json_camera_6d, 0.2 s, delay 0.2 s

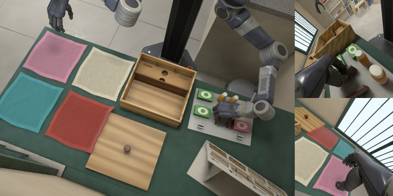R -366 -339 1056, -7 35 93, -40 85 -35, 62, tips 15 8 125, 21 85 125, 4 86 125, -12 86 122, -28 89 109. L 357 67 1158, -9 35 93, 93 37 -4, 0, tips 16 -38 123, 22 -54 126, 5 -53 125, -13 -50 123, -28 -51 110. Base. Camera 1130, 7 -36 -93
{"right": {"position": [-0.366, -0.339, 1.056], "rotation": [0.912, 0.400, -0.086, -0.404, 0.845, -0.350], "gripper": 0.062, "thumb": [0.015, 0.008, 0.125], "index": [0.021, 0.085, 0.125], "middle": [0.004, 0.086, 0.125], "ring": [-0.012, 0.086, 0.122], "little": [-0.028, 0.089, 0.109]}, "left": {"position": [0.357, 0.067, 1.158], "rotation": [0.359, -0.863, 0.356, 0.928, 0.369, -0.044], "gripper": 0.000, "thumb": [0.016, -0.038, 0.123], "index": [0.022, -0.054, 0.126], "middle": [0.005, -0.053, 0.125], "ring": [-0.013, -0.050, 0.123], "little": [-0.028, -0.051, 0.110]}, "base": [0.000, 0.000, 0.000]}

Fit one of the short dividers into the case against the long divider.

{"right": {"position": [-0.366, -0.339, 1.056], "rotation": [0.912, 0.400, -0.086, -0.404, 0.845, -0.350], "gripper": 0.063, "thumb": [0.015, 0.008, 0.125], "index": [0.021, 0.085, 0.126], "middle": [0.004, 0.086, 0.125], "ring": [-0.012, 0.086, 0.122], "little": [-0.028, 0.090, 0.109]}, "left": {"position": [0.358, 0.065, 1.152], "rotation": [0.359, -0.863, 0.355, 0.929, 0.368, -0.044], "gripper": 0.000, "thumb": [0.020, -0.071, 0.106], "index": [0.019, -0.032, 0.115], "middle": [0.005, -0.043, 0.120], "ring": [-0.011, -0.044, 0.120], "little": [-0.028, -0.049, 0.110]}, "base": [0.000, 0.000, 0.000]}
